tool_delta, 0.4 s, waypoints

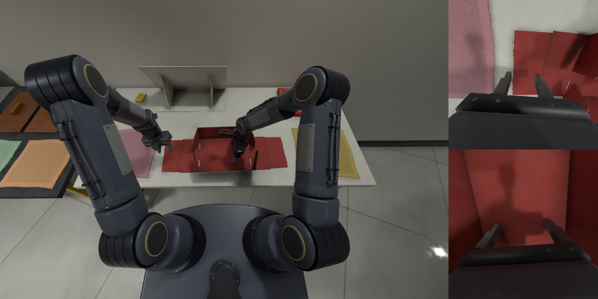R 45 758 426, -20 98 -1, -4 0 100, 100. L -280 716 412, 7 100 0, 100 -7 4, 50. Base. Head 0 60. Camera 775, 0 87 50, 100 0 0

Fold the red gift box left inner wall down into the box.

R498499511500500500500 L500471494478500500488 B500500500 E500500
